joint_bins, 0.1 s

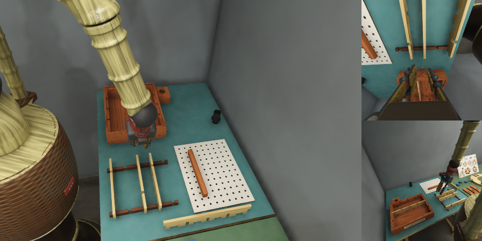R joints -14 7 54 102 53 33 32, 381 213 1000, -17 40 -90, -92 -39 0, 30. Torso joints 410. Base. Camera 584 -429 1743, -7 73 -68, 98 16 8

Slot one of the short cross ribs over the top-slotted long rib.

138 129 128 127 123 128 123 58 128 128 128 128
